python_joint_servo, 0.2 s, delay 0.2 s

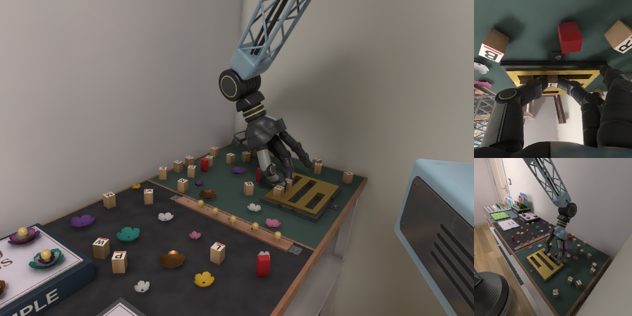R joints -32 61 3 81 -24 67 77, 663 296 42, -15 -50 -85, 89 -44 10, 14, tips 0 -20 175, 30 95 176, 0 17 177, -30 95 176. Torso joints 586. Base. Camera -102 374 394, 93 6 -37, 9 -99 6
arm.servo_j([-0.558, 1.064, 0.056, 1.406, -0.424, 1.162, 1.347])
arm.gripper.move(0.014)
arm.move_thumb(0.000, -0.020, 0.175)
arm.move_index(0.030, 0.095, 0.176)
arm.move_middle(0.000, 0.017, 0.177)
arm.move_ring(-0.030, 0.095, 0.176)
torso.move(0.586)
base.move(0.000, 0.000, 0.000)

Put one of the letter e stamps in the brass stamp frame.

arm.servo_j([-0.558, 1.064, 0.056, 1.406, -0.424, 1.161, 1.347])
arm.gripper.move(0.017)
arm.move_thumb(0.000, -0.022, 0.175)
arm.move_index(0.030, 0.094, 0.176)
arm.move_middle(0.000, 0.018, 0.177)
arm.move_ring(-0.030, 0.096, 0.176)
